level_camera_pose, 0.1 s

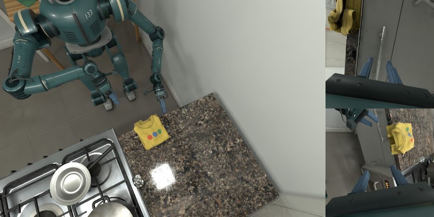R -233 910 387, 44 80 -42, 35 -58 -73, 60. L 28 1071 379, 25 30 -92, -8 95 29, 38. Base. Camera 1124, 2 94 35, 100 -2 0
R442727347544580458535442427060 L507768345525530408492595529038 B500500500

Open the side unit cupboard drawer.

L508769340525530408492595529035
